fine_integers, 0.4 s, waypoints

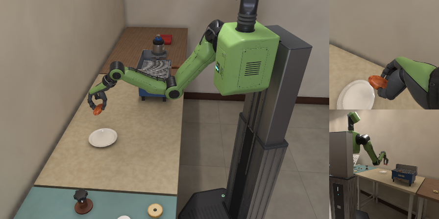R 620 -260 168, 3 8 -100, 90 -44 -1, 30, tips 15 25 124, 24 70 125, 6 70 125, -10 42 59. Base. Camera 530 918 945, -16 -80 -57, -98 20 -1
61972,-26031,16796,-26238,-16268,-1053,2982,1534,2519,12385,2358,6989,12539,593,7013,12508,-1015,4192,5888,0,0,0

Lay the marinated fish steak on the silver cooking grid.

60996,-30217,26174,-27756,-14081,-1538,1554,1492,2888,12322,2298,6817,12479,591,6781,12438,-1010,4112,5961,-1,0,1
